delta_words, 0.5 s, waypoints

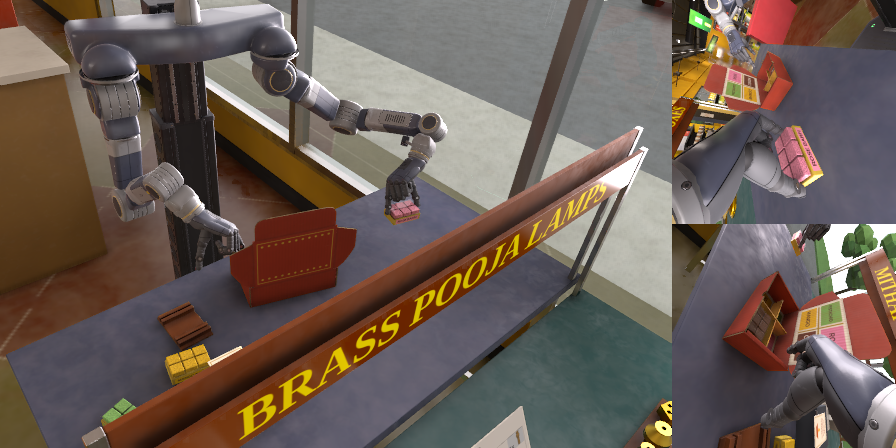R -209 861 967, 12 90 -41, 97 -2 24, 72, tips 15 -12 123, 15 106 124, 6 43 74, -10 40 66, -21 39 60. L 246 856 1240, 17 91 -37, 88 2 47, 61, tips 15 5 125, 15 -96 126, 6 -46 63, -10 -43 56, -22 -42 51. Base. Camera 963, 4 60 80, 100 -7 0

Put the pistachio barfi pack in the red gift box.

R left 81 down 4 near 151 tipaway 1 cw 19 close 1t500500500i500500500m500500499r500500499l499500499 L left 134 up 34 near 99 tipnear 1 cw 2 tipleft 2 close 15t500488502i500507501m500500500r500500500l500500500 B500500500
